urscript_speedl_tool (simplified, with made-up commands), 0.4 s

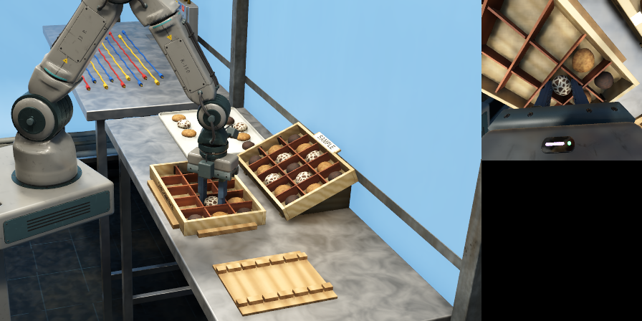R -33 819 1584, 1 100 0, 91 -1 -42, 37. Base. Camera 1706, 2 41 91, 100 -4 0

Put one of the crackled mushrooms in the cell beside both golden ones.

speedl(in_tool([0.000, 0.000, 0.016, 0.00, 0.00, 0.00]), a=5)
rq_move(174)
set_base([0.000, 0.000, 0.000])
